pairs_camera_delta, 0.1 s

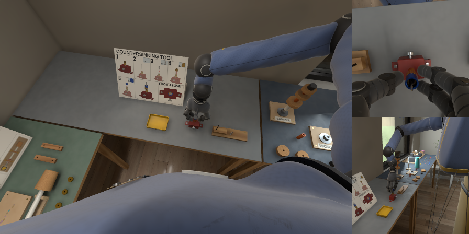R 110 4 920, 0 46 89, -94 -29 16, 22, tips 0 -23 177, 15 21 178, -15 22 178. Camera 915, 0 -46 -89

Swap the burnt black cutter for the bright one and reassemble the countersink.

position x=-1 y=+0 z=-1 rotation rx=+0.5 ry=+10.9 rz=+21.4 grip=+1 thumb thumb_x=+0 thumb_y=+0 thumb_z=+0 index index_x=+0 index_y=+0 index_z=+0 middle middle_x=+0 middle_y=-1 middle_z=+0
